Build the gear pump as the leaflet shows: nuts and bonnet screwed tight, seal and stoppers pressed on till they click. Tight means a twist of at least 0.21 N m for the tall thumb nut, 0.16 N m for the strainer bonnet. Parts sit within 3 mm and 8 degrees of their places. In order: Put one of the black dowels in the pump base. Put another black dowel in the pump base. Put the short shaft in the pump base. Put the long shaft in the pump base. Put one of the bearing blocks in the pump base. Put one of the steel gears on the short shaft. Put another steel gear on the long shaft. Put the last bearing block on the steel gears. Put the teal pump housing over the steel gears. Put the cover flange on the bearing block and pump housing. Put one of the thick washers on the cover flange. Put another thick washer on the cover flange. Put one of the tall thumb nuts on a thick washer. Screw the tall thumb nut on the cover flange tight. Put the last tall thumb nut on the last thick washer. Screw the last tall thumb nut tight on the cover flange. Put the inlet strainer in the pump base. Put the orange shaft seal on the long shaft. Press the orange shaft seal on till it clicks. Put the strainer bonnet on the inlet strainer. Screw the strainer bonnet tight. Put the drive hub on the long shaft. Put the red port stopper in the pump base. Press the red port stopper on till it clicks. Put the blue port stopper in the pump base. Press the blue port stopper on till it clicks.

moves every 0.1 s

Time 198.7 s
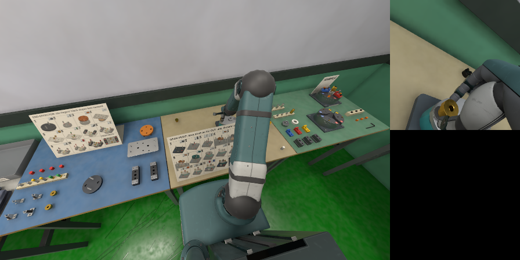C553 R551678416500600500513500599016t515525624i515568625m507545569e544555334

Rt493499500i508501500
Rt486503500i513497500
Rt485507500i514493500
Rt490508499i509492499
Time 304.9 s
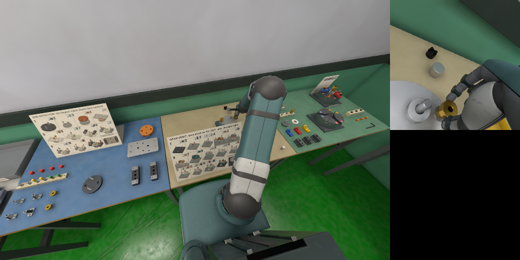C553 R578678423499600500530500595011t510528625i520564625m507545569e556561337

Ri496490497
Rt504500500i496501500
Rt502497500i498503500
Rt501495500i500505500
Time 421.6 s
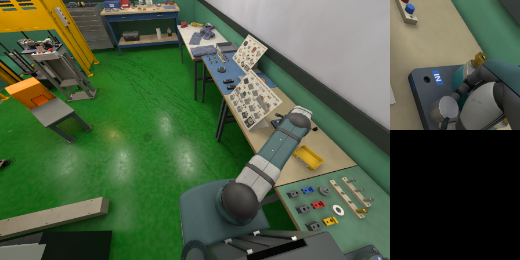C552 R667691409499600500571501571018t514524624i516568625m507545570e595595331

Rt504495500i498505500
Rt503496500
Rt500497500
Ri501501500
Rt498500500
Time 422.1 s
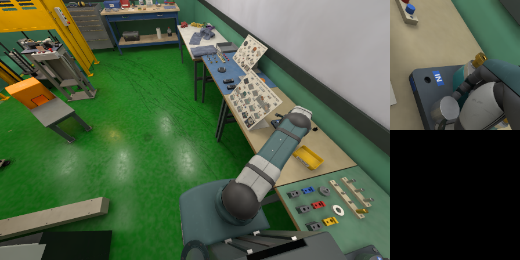C553 R666691409499600500571501571025t516519624i515573625m507545570e595594331

Rt500501500i500501500
Rt499501500i500501500m500499504
hold
R500499500m499499504
R500493500
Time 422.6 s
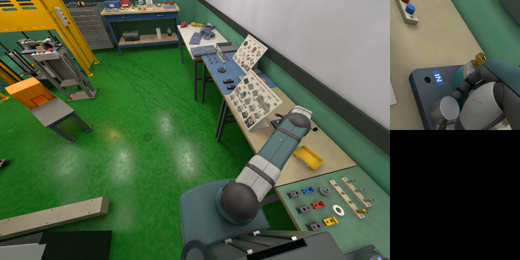C553 R666691409499600500571501571024t515520624i515574625m506543574e595594331

R500485500m500500501
R500479500
R501477499
R506475490500502500500
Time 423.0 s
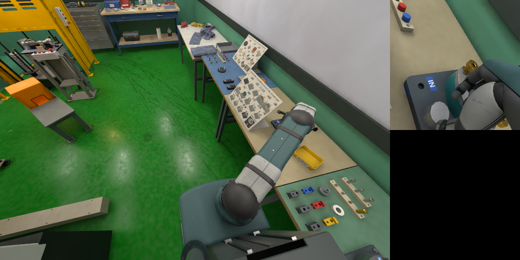C553 R667682409499600500571501571024t515520624i515575625m506543574e594589330

R513475477500504500500
R520479466500505500500
R524487460500507500500
R526496457500508500500
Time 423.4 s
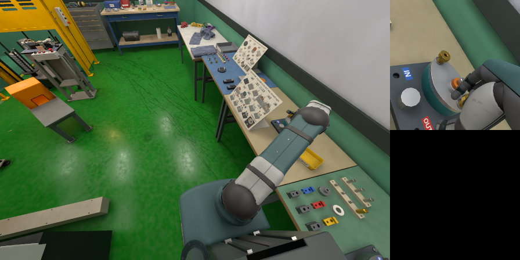C552 R674674396500600500576500565024t515520624i515575625m506543574e596580323

R526502457500507500500
R521509465499506500500
R516515475500504500500
R509513486
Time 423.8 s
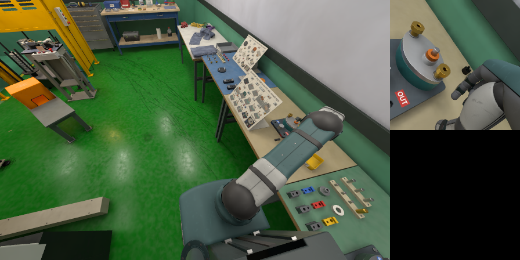C552 R683677381500600500582500557024t515520624i515575625m506543574e600579318

R503506494500501500500
hold
hold
hold
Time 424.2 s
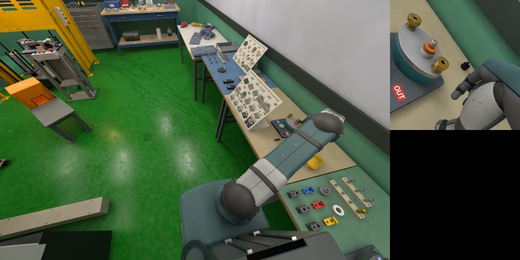C553 R684679380500600500582500557024t515520624i515575625m506543574e601580317

B503500497
R500499500 B510500493
B519500487
B527500481
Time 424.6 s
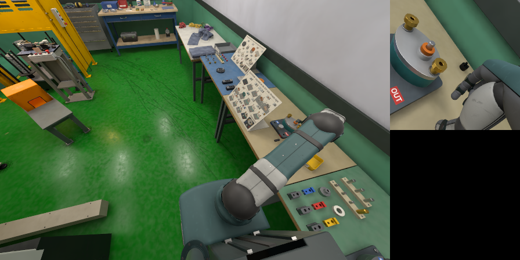C552 R684679380500600500582500557024t515520624i515575625m506543574e601580318

B535499475
R501500499 B542499471
B548499468
B554498464
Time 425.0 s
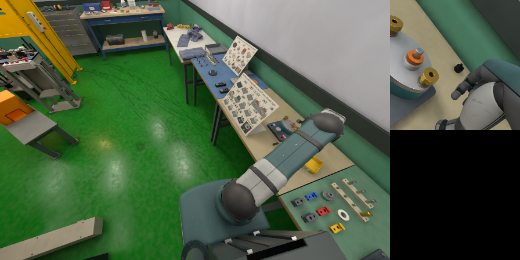C552 R684679379500600500582500557024t515520624i515575625m506543574e601580317

B559498459
B563497458
B567497456
B569497455
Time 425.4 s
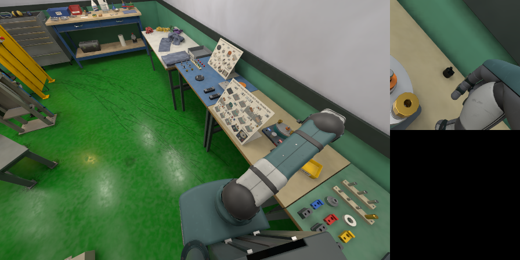C552 R684679379500600500583500556024t515520624i515575625m506543574e601580317

B570497455
B570497454
B568497455
R501500499 B567497456
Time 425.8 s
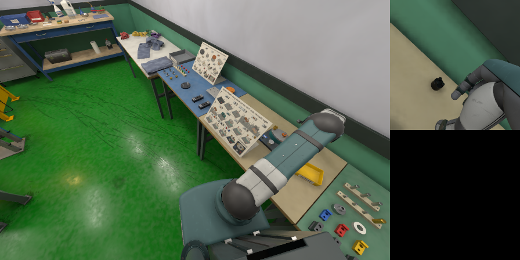C552 R684679379500600500583500557024t515520624i515575625m506543574e601580317

B563497459
B559497461
B554498465
R500500500 B549498470
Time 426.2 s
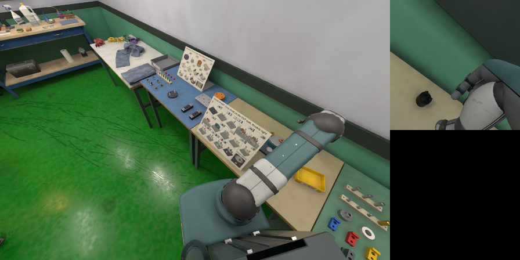C553 R685679379500600500583500556024t515520624i515575625m506543574e601580317

B542498473
B534499478
B527499484
R499499500 B519499488
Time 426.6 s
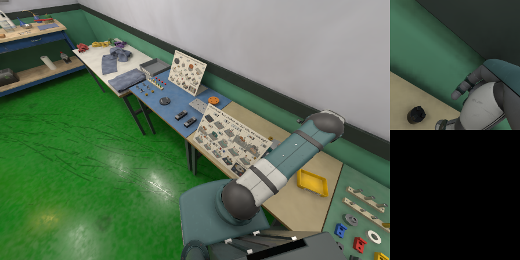C553 R684679379500600500582500557024t515520624i515575625m506543574e601580317

B510499493
hold
hold
hold
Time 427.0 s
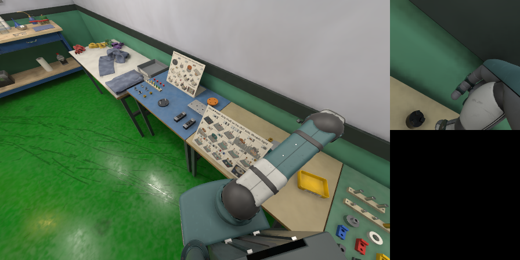C552 R684679380500600500582500557024t515520624i515575625m506543574e601580317

hold
R495507502500499500500 B500500500
R490514503
R490517504500498500500
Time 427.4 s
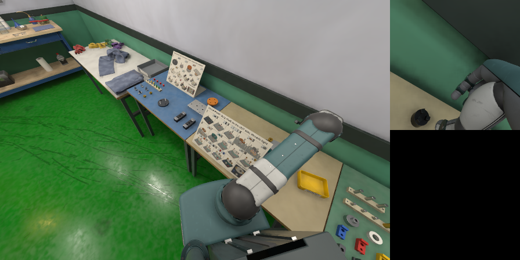C552 R682682380500600500582500557024t515520624i515575625m506543574e601581318

R493516503
R496510501
hold
hold
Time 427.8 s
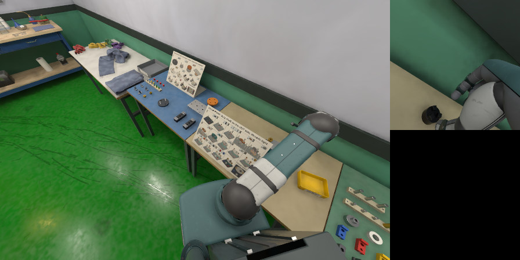C552 R680686381500600500581500558024t515520624i515575625m506543574e601582319

hold
R499511502
R498522503500499500500
R499527503
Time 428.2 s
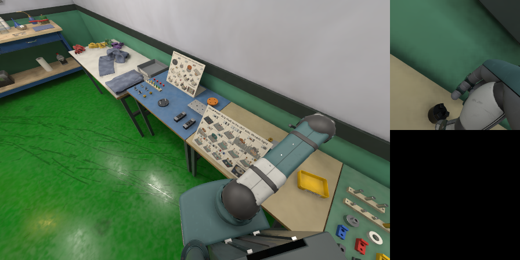C553 R680693382500600500581500559024t515520624i515575625m506543574e602586320

R500525501
R500515500
hold
hold
hold
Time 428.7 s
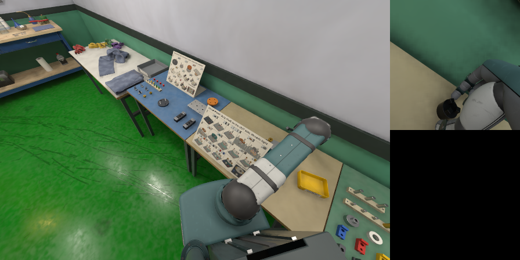C553 R680698382500600500581500559024t515520624i515575625m506543574e603591321

hold
Rt500505500i500495500
hold
Rt500505500i500495500
Rt500504500i500494500
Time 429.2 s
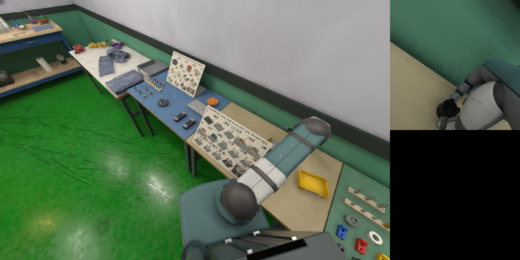C553 R680698382500600500581500559016t515525624i515570626m507543574e603591321

Rt500504500i500494500
Rt500501500i500494500
Rt500501500i500498500
Rt500505499i501495499m500500499
Rt500510497i501491497m500500497
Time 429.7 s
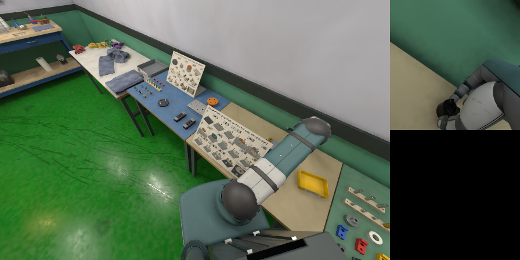C553 R680698382500600500581500559013t515526625i515566626m507543574e603591321

hold
Rt500511497i501490497m500500497
Rt501510498m500500497
Rm500500497
Rm500500497
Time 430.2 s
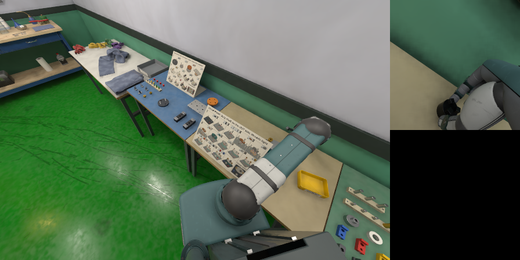C553 R680698382500600500581500559012t515527624i515565625m507544569e603591321

hold
R500497500m500500497
R500494500
R495485497m500500497
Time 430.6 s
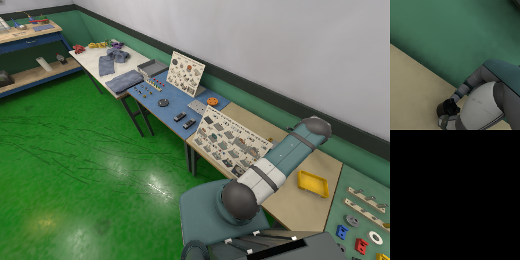C553 R680697382500600500581500559012t515527624i515565625m507544566e603590321

R488474493
R480467488m500501498
R472467484
R467469481
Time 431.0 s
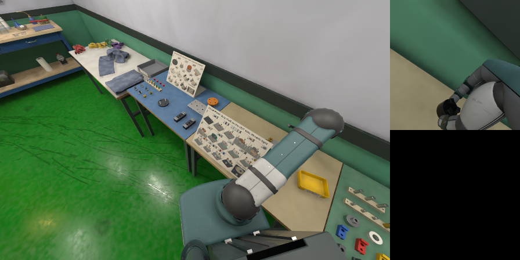C553 R672684377500600501581499559013t515527624i515565625m507544564e597574317

R464471480499499501500
R463474479
R462476478499499501500
R461478478
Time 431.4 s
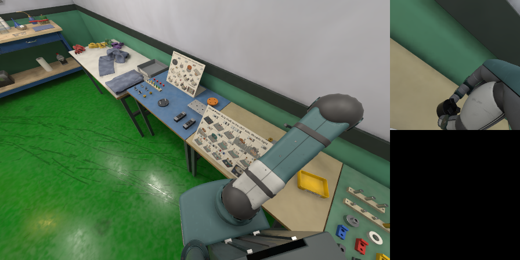C553 R656673368500600500580500560013t515527624i515565625m507545564e587556310

R461481477500499500500
R464488479
R470497483499499501500
R481502490
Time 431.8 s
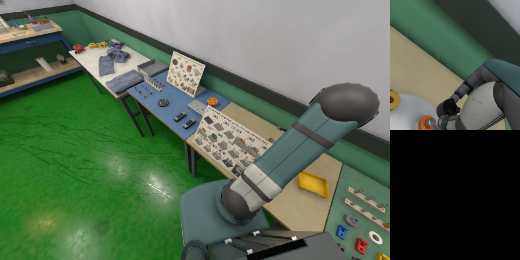C552 R641667359500600501579499561013t515527624i515565625m507545564e577546304

R492502496
hold
hold
hold
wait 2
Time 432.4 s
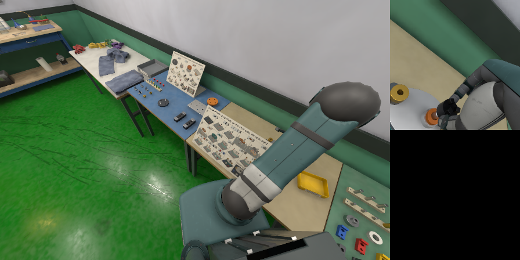C553 R639668358499600500579500561013t515527624i515565625m507545564e576545304

R500500501
hold
hold
hold
R499504500
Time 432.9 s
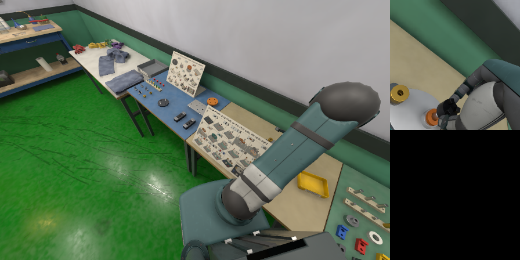C552 R639668358499600500579500562013t515527624i515565625m507545564e577545304

R500509500
R500510500
R500509500
R500509500
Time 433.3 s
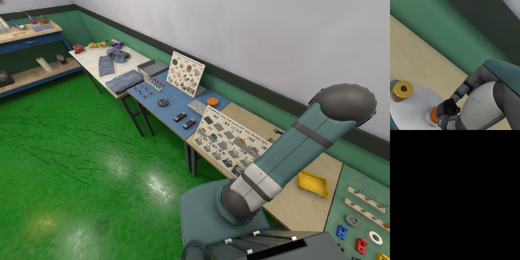C552 R639672358499600500579500562013t515527624i515565625m507545564e579547306

R500509500
R500506500
R500502500
hold
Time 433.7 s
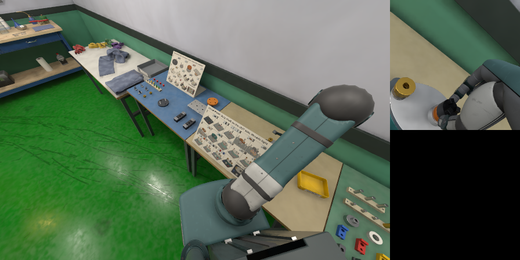C552 R639675358499600500579500562013t515527624i515565625m507545564e580549307

hold
Rt501505499i501495499
Rt500501500i500499500
Rt500498500i500502500
Rt500496500i500504500
Rt500494500i500506500m500500502
Rt500496500m500499506
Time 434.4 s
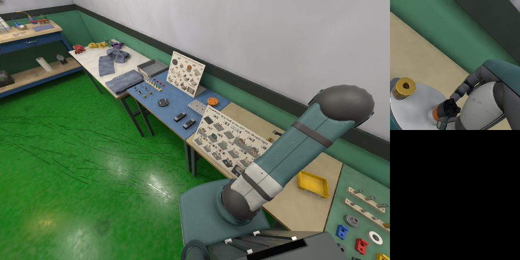C553 R639675358499600500579500562019t515523624i515569625m507545564e580549307

Rt500498500m500500506
Rm499500506
Rm499500505
Rm500500502
